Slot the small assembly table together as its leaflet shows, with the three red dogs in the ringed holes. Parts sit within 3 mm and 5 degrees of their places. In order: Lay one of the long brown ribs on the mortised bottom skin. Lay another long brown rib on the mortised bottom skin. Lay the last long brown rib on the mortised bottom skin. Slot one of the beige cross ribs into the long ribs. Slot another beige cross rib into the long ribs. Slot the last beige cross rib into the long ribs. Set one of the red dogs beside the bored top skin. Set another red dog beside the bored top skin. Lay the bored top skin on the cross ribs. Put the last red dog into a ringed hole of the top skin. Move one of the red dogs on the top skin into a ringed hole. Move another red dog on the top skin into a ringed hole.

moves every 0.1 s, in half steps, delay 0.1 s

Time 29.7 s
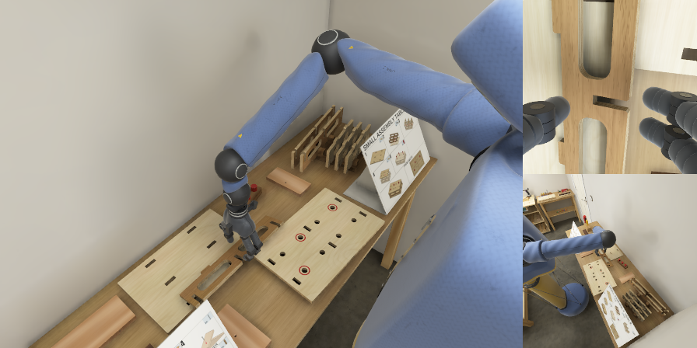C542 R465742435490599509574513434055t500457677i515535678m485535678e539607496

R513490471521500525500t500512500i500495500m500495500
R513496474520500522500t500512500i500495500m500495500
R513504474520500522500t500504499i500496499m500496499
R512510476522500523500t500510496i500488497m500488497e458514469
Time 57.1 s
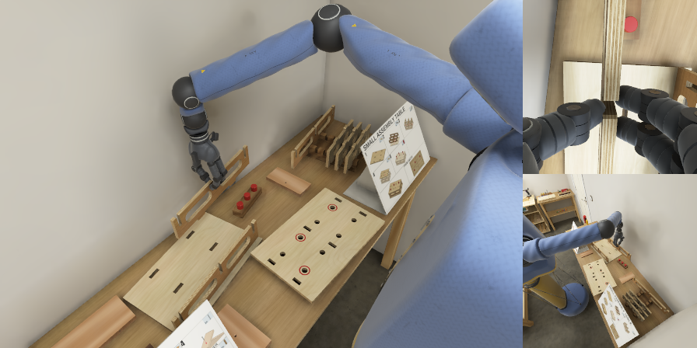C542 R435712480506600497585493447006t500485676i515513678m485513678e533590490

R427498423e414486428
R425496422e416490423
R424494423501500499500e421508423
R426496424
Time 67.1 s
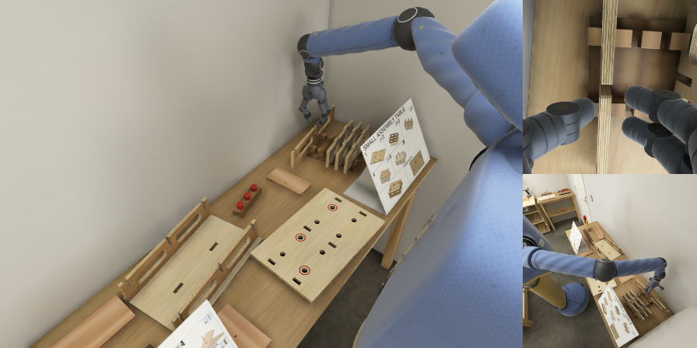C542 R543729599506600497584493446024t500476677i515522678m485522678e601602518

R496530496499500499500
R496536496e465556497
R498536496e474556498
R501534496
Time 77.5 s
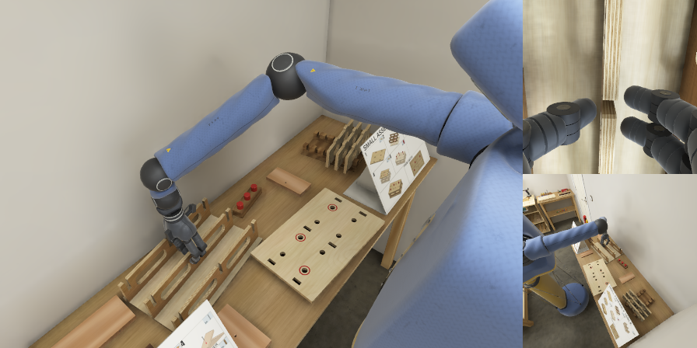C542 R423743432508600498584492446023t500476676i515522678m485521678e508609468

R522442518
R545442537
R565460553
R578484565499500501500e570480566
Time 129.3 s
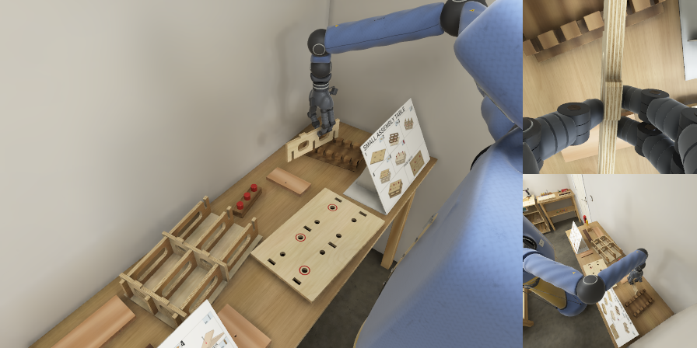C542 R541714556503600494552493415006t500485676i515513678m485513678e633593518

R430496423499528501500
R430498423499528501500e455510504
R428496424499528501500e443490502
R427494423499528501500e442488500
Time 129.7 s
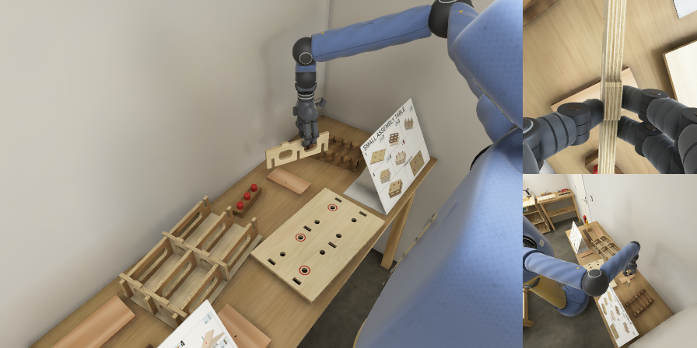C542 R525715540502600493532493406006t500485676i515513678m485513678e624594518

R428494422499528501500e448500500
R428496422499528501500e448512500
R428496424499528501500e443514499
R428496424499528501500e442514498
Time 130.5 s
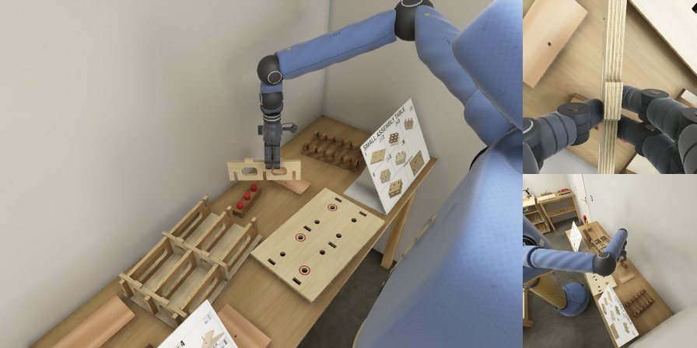C542 R490715505499600493487493401006t500485676i515513678m485513678e594595517

R430496423500528503500e435514488
R428494424501528501500e433514486
R428496424500528500500e426512482
R427496423499528501500e423490477
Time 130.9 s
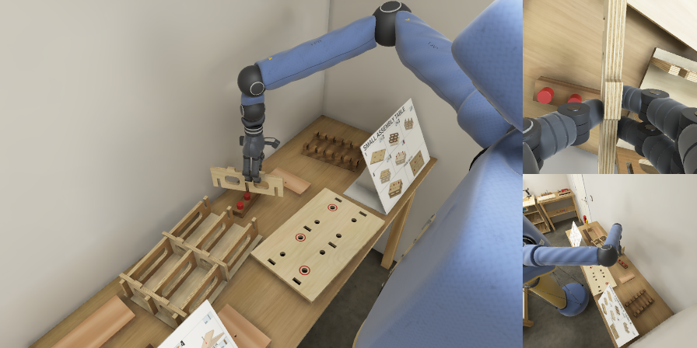C542 R476714490497600494469493405006t500485676i515513678m485513678e582596515

R428498424499526501500e421486473
R433496426500526503500e428504474
R449506441501522501500e449518482
R472522465499512501500e467526488
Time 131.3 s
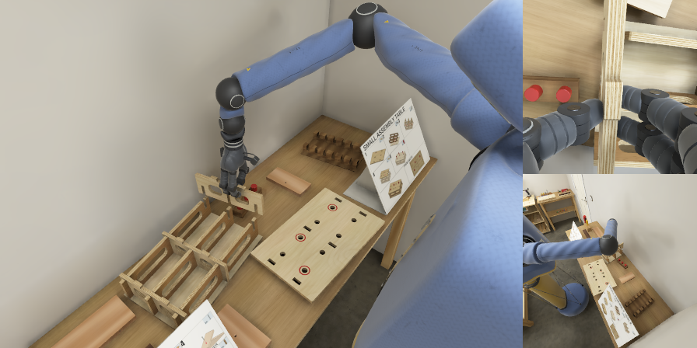C542 R460715474495600494450492414006t500485676i515513678m485513678e565595509

R488522486499504501500
R497508497
hold
hold
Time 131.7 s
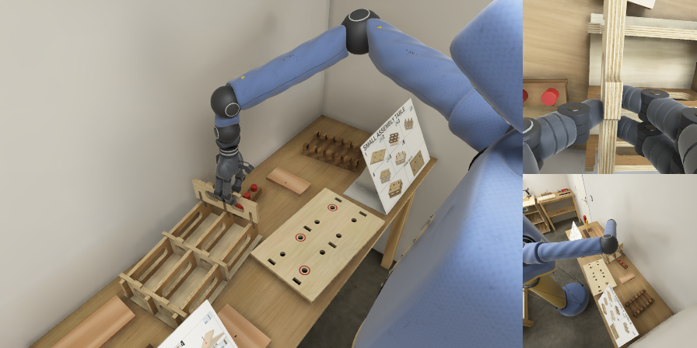C542 R458719472495600494447492416006t500485676i515513678m485513678e560598507

hold
hold
Ri500480491m500480490
R499498499
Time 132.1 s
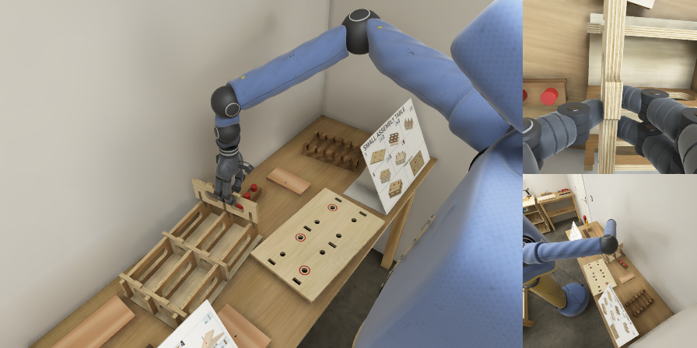C542 R458719472495600494447492416006t500485676i515513678m485513678e560598507

hold
hold
hold
R500504497503502500500
R498512496
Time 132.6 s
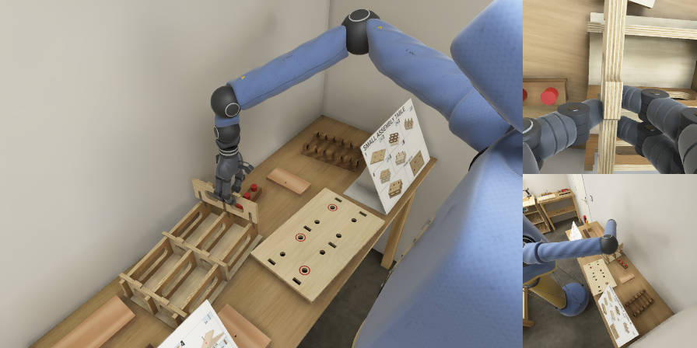C542 R458719472495600494447492416006t500485676i515513678m485513678e560598507

R498514496
R500514497
R500516497
R500520497
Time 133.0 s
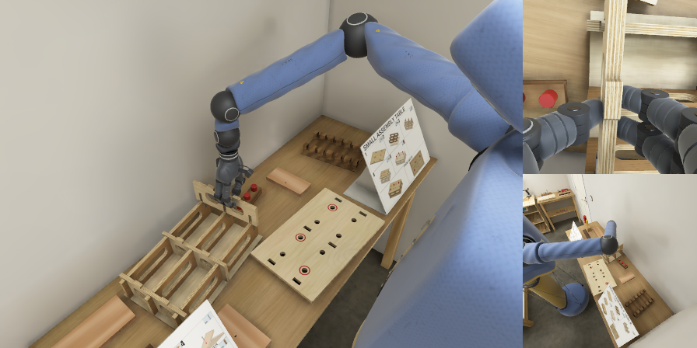C542 R457723472495600495446493416006t500485676i515513678m485513677e559601507

R500524497
R501528499
R500526500
R500520500
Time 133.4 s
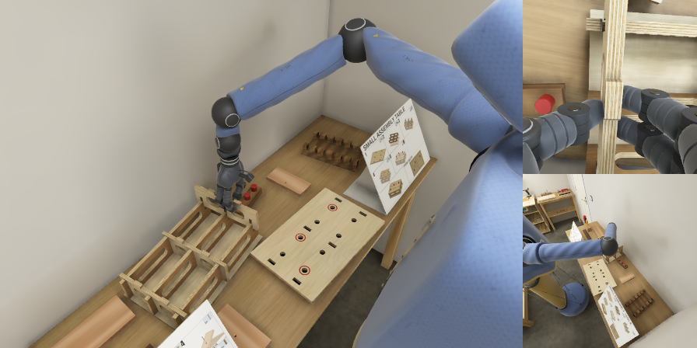C542 R458729472495600495446493416006t500485676i515513678m485513677e558604507

R501510499
R500502497
R500498497
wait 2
R500502497
R499508499500502500500
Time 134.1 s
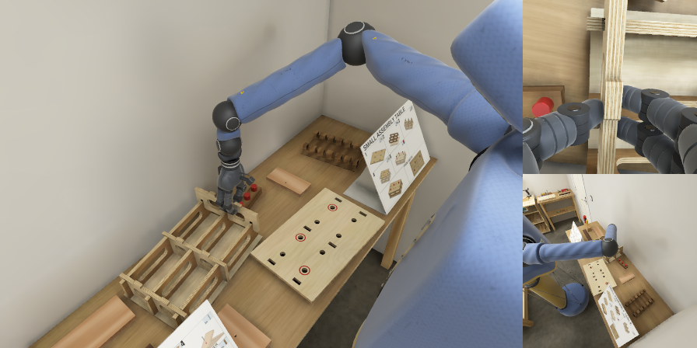C542 R458731472495600495446493416006t500485676i515513678m485513677e558606507

R499512499
R501510499
R500514500
R499516499
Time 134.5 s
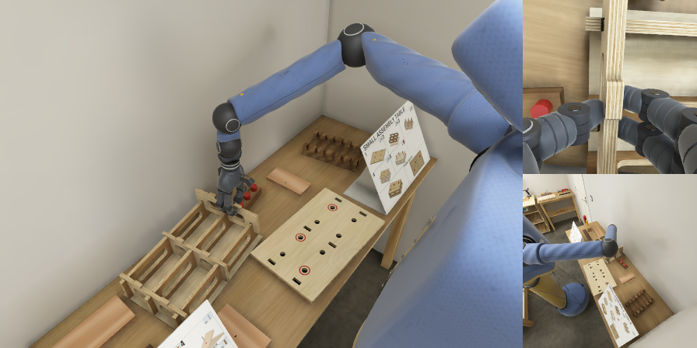C542 R458734473495600495446493416006t500485676i515513678m485513677e558608507

R500516497501500501500e494506500
R500516497e497510500
R500516497e497518500
R500520497e496518499
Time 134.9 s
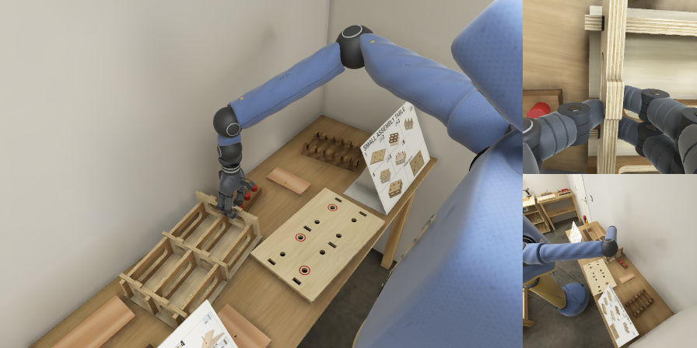C542 R458737473495600495446493416006t500485676i515513678m485514677e557609506

R500520497
R500520497
R500518497
R500518497
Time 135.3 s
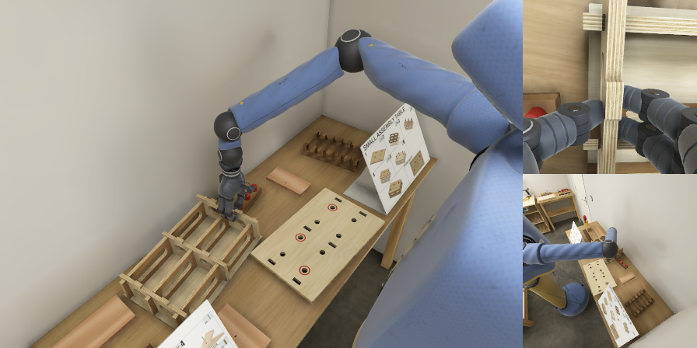C542 R457741473495600495446493416006t500485676i515513678m485514677e557612506

R500516497
R500514497
R500512497
R500510497
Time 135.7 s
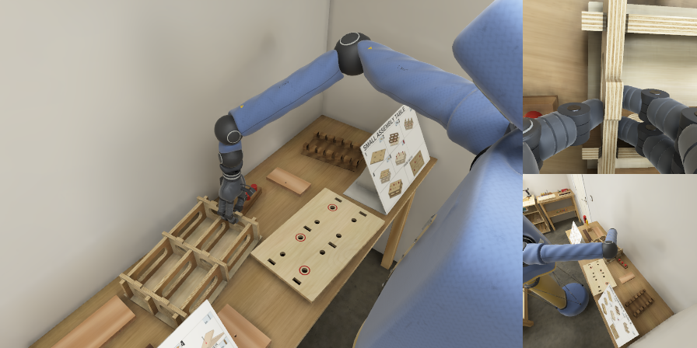C542 R457744473495600495446493416005t500485676i515513678m485513677e556614506

R500510497
R500512497
hold
hold
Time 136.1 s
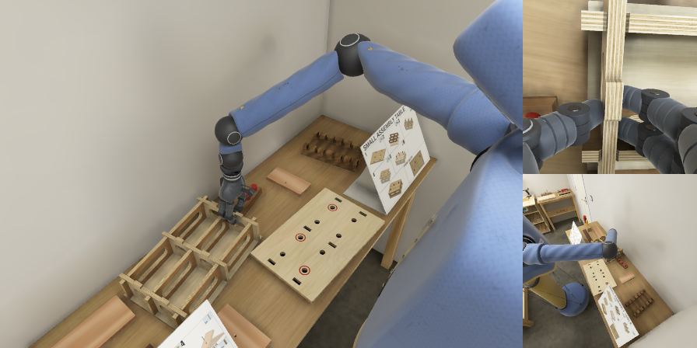C542 R457745473494600495446493416005t500485675i515513678m485513677e556614506

R500508497t500513495i500489496m500490496
R500504497t500499500i500499500m500499500
R500500497t500498500i500501500m500501500
R500496497t500498500i500502500m500502500
R503492497t500498500i500503500m500504500
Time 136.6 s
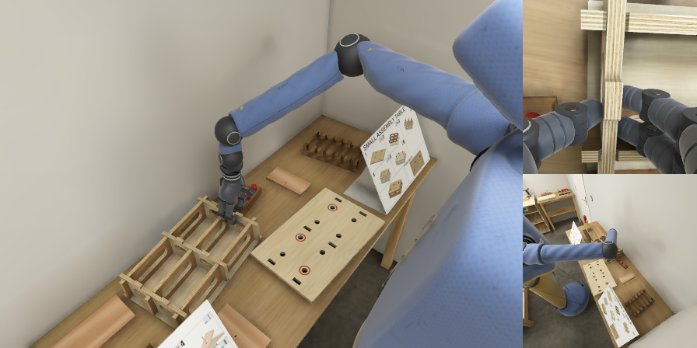C542 R457745473494600495446493416009t500483676i515514678m485515678e556615506

R503492497500500500500t500493500i500510500m500508500
R501490496t500485500i500516500m500515500
R501486496
R500472497
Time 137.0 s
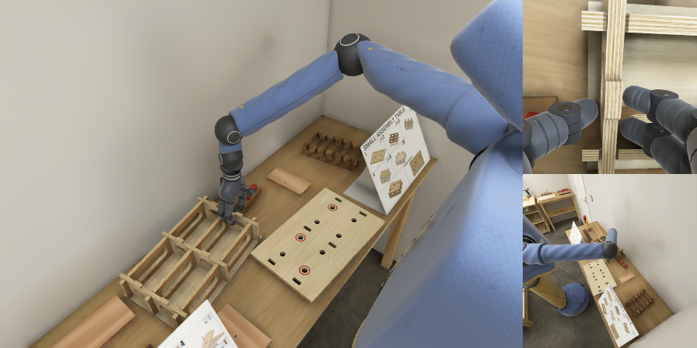C542 R457744473494600495446493416026t500475676i515523678m485523678e557614506

R500456500
R499436504500494500500t500499501
R502428510500486500500e507450501
R502452521501478499500
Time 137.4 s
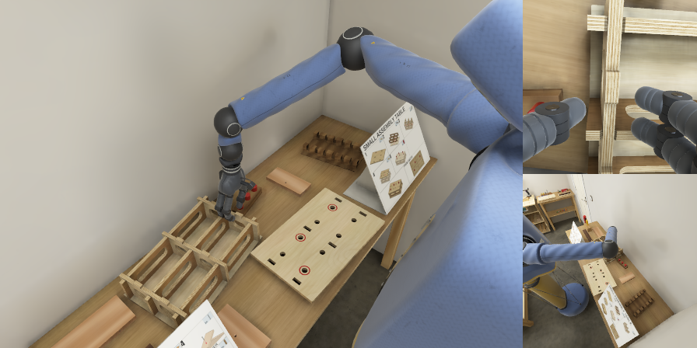C542 R458735473494600495447492415042t500467676i515531678m485531678e559609507

R502486530500470497500
R501502534500466497500
R504510534501466499500
R504508534501466499500
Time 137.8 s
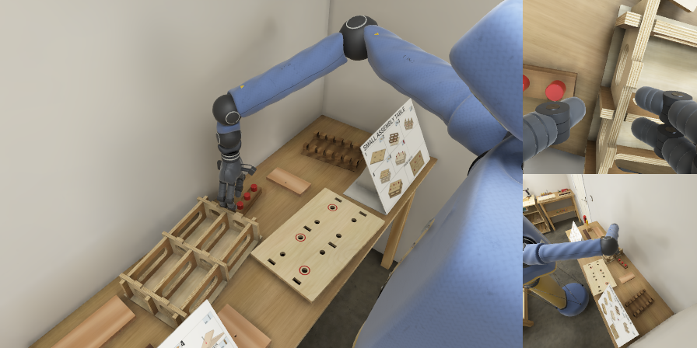C542 R458730480497600494466493406042t500466677i515532678m485531678e559602507

R504508534501466499500
R502506532501466499500e487490496
R502506532501466499500e490488496
R502508532503466500500e489494495
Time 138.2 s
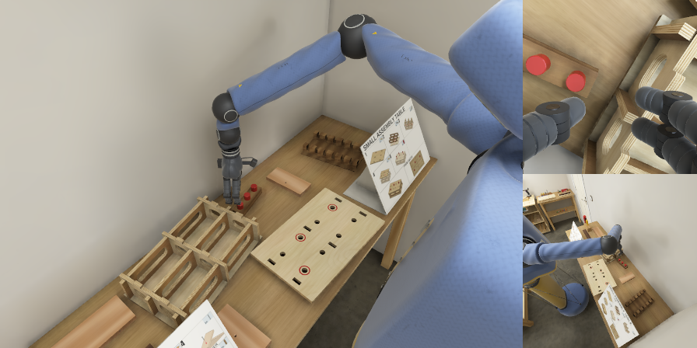C542 R459732488499600494492494401042t500466677i515532678m485531678e558600506

R507512534501466499500e489502495
R502508532500466500500e489498495
R504520528503470500500e489504495
R501528517503482500500e484514493
